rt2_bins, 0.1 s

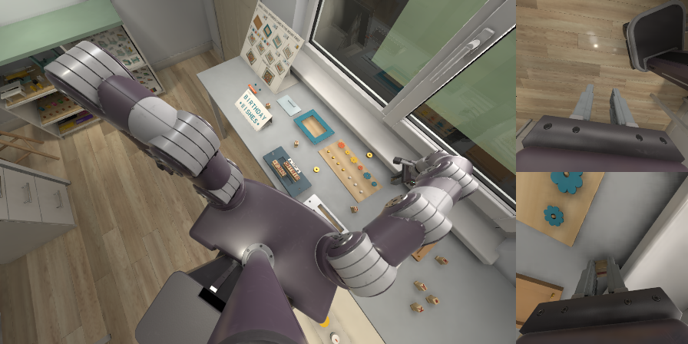R 557 -418 16, 0 -1 -100, 98 18 0, 21. L 62 454 127, -1 -1 -100, -51 -86 1, 32. Base. Camera -10 28 815, 31 18 -93, 50 -87 0

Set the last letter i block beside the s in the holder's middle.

0 128 128 135 128 128 128 255 128 128 128 128 128 128 169 128 128 128
